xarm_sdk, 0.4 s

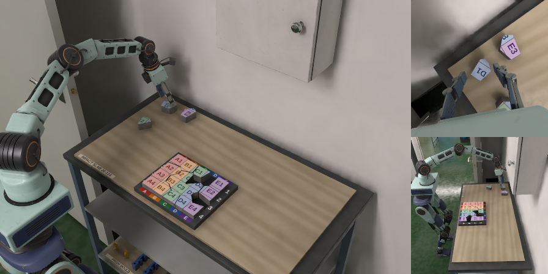R 756 120 898, 25 -8 -96, -34 -94 -1, 77. Base. Camera -402 -1083 2094, 58 50 -65, 63 -77 -3
arm.set_servo_cartesian([755.5, 119.7, 897.9, -179.5, -15.2, -20.2])
arm.set_gripper_position(474)
base.move(0.0, 0.0, 0.0)

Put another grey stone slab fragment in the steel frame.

arm.set_servo_cartesian([756.1, 119.4, 881.4, -179.4, -15.3, -20.1])
arm.set_gripper_position(338)
base.move(0.0, 0.1, 0.0)
